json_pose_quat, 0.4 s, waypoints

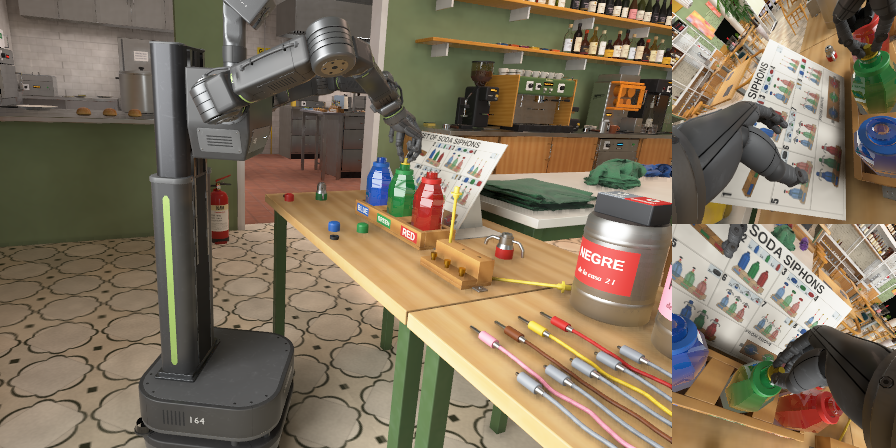R 545 22 959, -4 5 -100, 95 32 -2, 5, tips 13 29 105, 19 48 106, 3 46 104, -8 34 54, -18 33 48. L 544 222 992, 0 0 -100, -93 36 0, 63, tips 13 -2 105, 20 -77 105, 5 -77 105, -8 -34 55, -18 -33 50. Base. Camera 452 -1272 1123, -7 96 -28, 99 9 5
{"right": {"position": [0.545, 0.022, 0.959], "rotation": [0.029, -0.583, -0.812, -0.010], "gripper": 0.005, "thumb": [0.013, 0.029, 0.105], "index": [0.019, 0.048, 0.106], "middle": [0.003, 0.046, 0.104], "ring": [-0.008, 0.034, 0.054], "little": [-0.018, 0.033, 0.048]}, "left": {"position": [0.544, 0.222, 0.992], "rotation": [0.003, -0.566, 0.825, 0.000], "gripper": 0.063, "thumb": [0.013, -0.002, 0.105], "index": [0.020, -0.077, 0.105], "middle": [0.005, -0.077, 0.105], "ring": [-0.008, -0.034, 0.055], "little": [-0.018, -0.033, 0.050]}, "base": [0.000, 0.000, 0.000]}

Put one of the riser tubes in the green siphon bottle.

{"right": {"position": [0.544, 0.023, 0.959], "rotation": [0.021, -0.583, -0.812, -0.005], "gripper": 0.006, "thumb": [0.013, 0.028, 0.105], "index": [0.019, 0.049, 0.106], "middle": [0.003, 0.047, 0.104], "little": [-0.018, 0.033, 0.049]}, "left": {"rotation": [0.006, -0.566, 0.824, 0.001], "little": [-0.017, -0.033, 0.050]}}
